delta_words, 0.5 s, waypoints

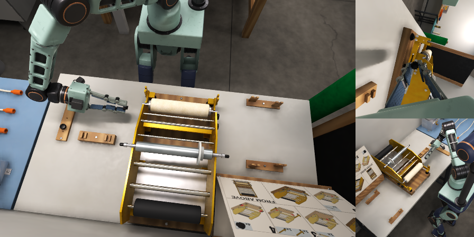R -211 753 311, 94 32 -9, 32 -80 51, 23. Base. Camera 871, 1 94 33, 100 -1 0

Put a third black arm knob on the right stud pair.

R right 32 down 43 away 17 tipnear 8 ccw 1 tipright 17 close 10
